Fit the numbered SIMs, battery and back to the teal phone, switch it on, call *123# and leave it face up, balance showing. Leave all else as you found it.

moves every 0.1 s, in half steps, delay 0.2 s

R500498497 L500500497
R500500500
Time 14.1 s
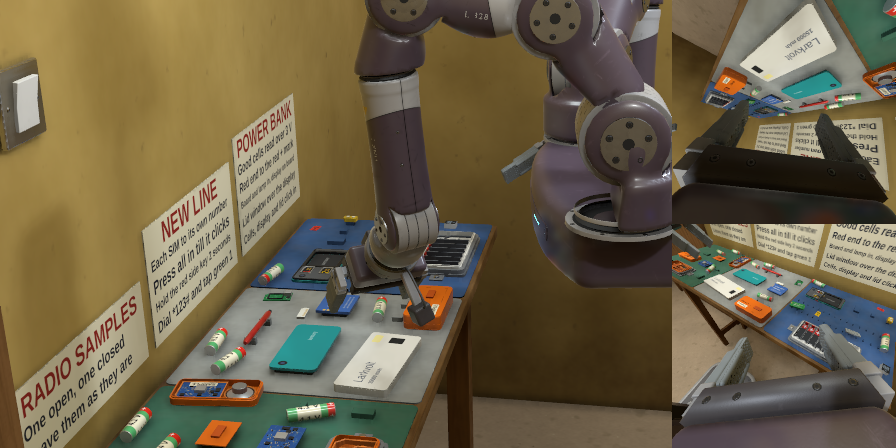C520 R570647699414544474461478590094e620553714 L503653606479570569405502469094e518544565

R497502505503502497500
R491508515509502495500
R486514527514502491500
R482520541520504486500
R479524550525506483500
R477526557528506477500
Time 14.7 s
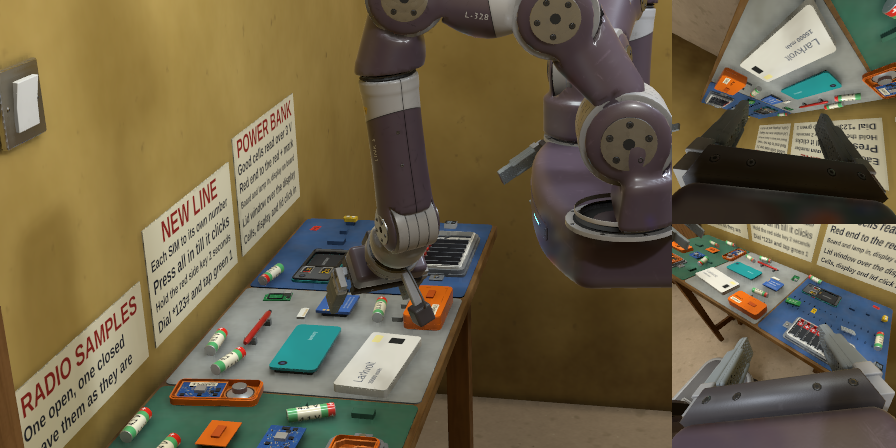C520 R568649703415548477462475589094e618553715 L503653606479570569405502469094e518544565

R477528563531506472500
R476530566534506469500
R479530566535504464500
R482526564534502459500
R485520554531500456500
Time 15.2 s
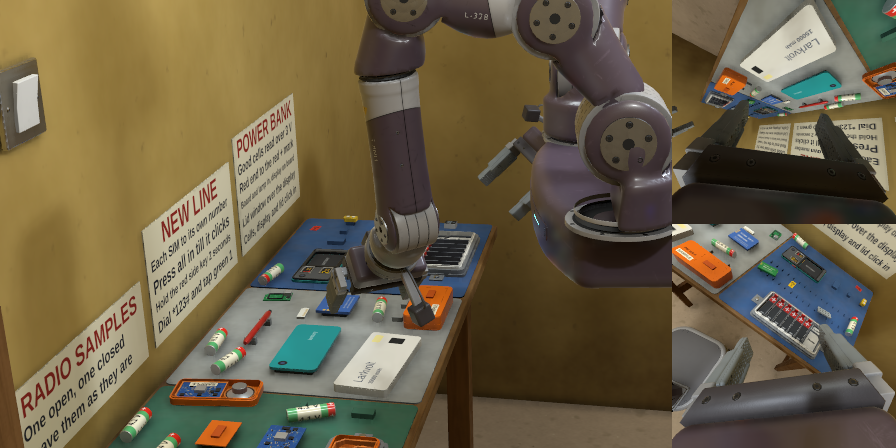C520 R562656719427568496459461582094e604548718 L503653606479570568405502469094e518544565

R487514541527498454500
R487508526522498454500
R489500509515496452500 L502498499
R490494488508494452500
R489486468500492456500e422470455
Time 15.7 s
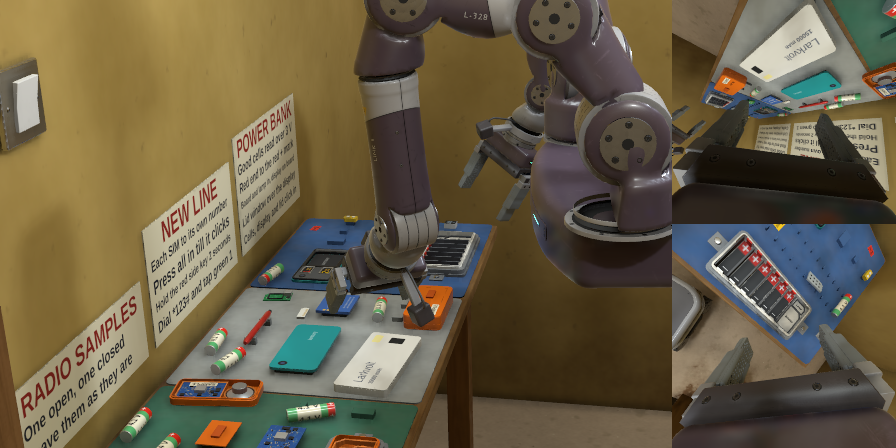C520 R557662732458589516443460572094e582542715 L503653606479570568405502469094e518544565

R488482448491492461500e431470453
R487476430483490467500e442470452
R480472413476488473500e451470450
R472466399470488483500e458472449
R459464386465488492500e466474453
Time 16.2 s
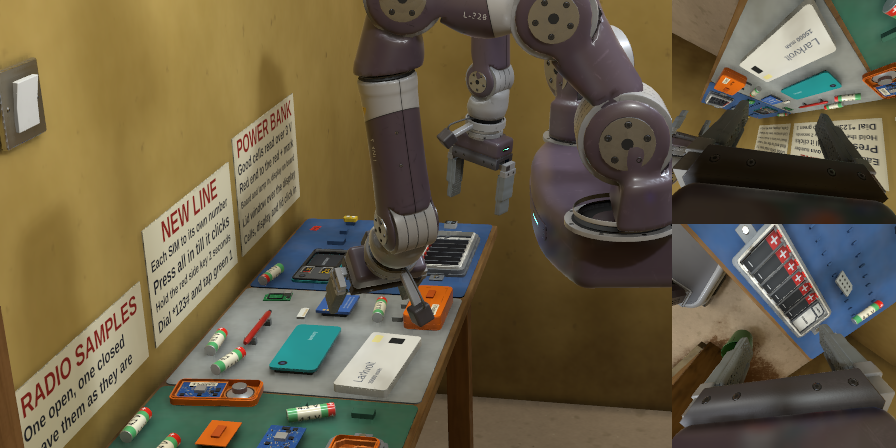C520 R553658722492599511427487567094e563534703 L503653606479570568405502469094e518544565

R449458384463486502500e475474451
R439454387460486512500e485476453
R436452393461486519500
R432450401465488523500
R434450412467490527500
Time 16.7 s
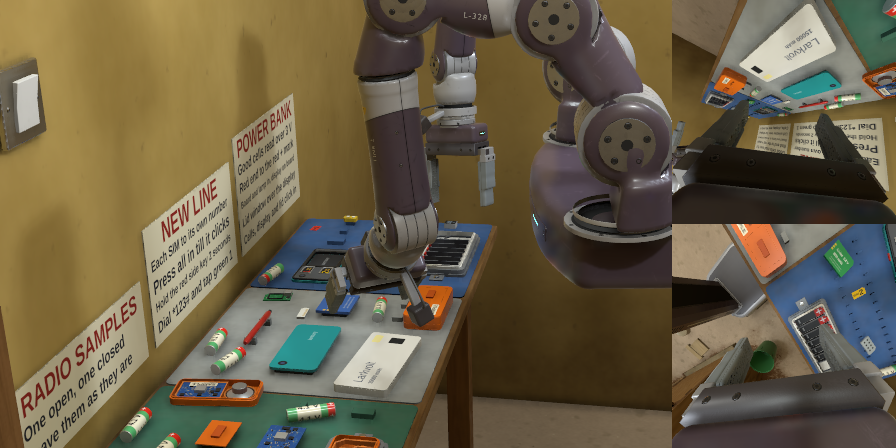C520 R541649694499598482418510557094e555526689 L503653606479570568405502469094e518544565

R439454426473492527500
R446458441477494526500
R458464455482494522500
R471472467487496516500
R485484481492498509500
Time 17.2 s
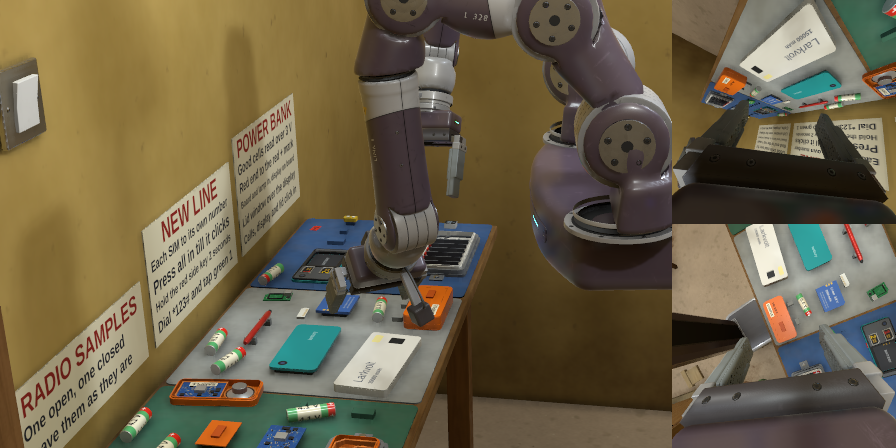C520 R524637672482588457411504546094e554522680 L503653606479570569405502469094e518544565

R495494494
R500498500
hold
hold
hold
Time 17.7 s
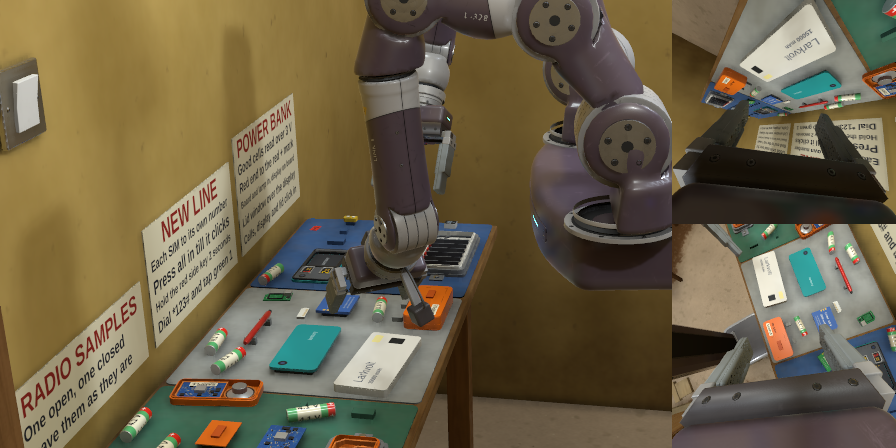C520 R520633667476584451410500544094e554522678 L503653606479570569405502469094e518544565

hold
R503498497
hold
R504498499
R504498499
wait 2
L499498496500498500500
